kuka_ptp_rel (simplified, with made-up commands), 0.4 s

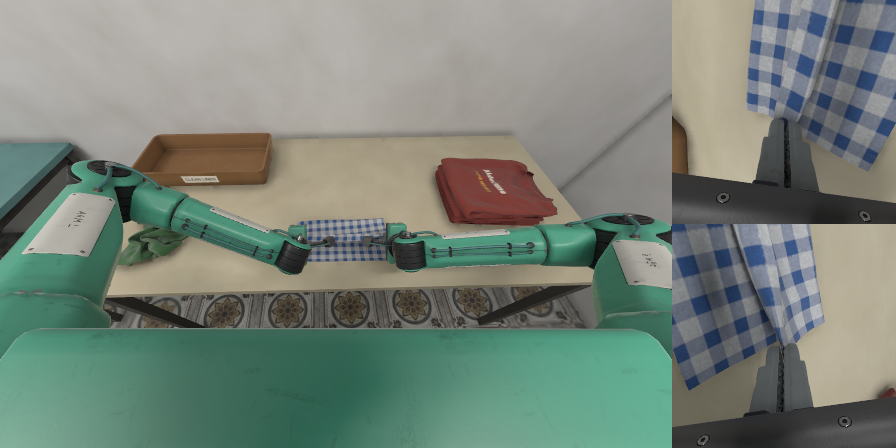R joints 63 46 -105 123 9 -73 7, 517 -168 856, 67 3 -74, 74 2 68, 2. L joints 77 29 -121 120 17 -82 26, 511 112 854, 67 5 -74, -74 -2 -67, 2. Torso joints 705. Base. Head 0 55. Camera 128 0 1485, 57 0 -82, 0 -100 0

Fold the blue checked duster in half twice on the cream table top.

R: PTP_REL {A1 -3.67, A2 -0.37, A3 -1.49, A4 0.56, A5 -8.62, A6 -2.69, A7 2.98}
R: GRIP(3.1)
L: PTP_REL {A1 -3.39, A2 -0.67, A3 -2.25, A4 0.64, A5 -8.28, A6 -3.61, A7 3.52}
L: GRIP(2.9)
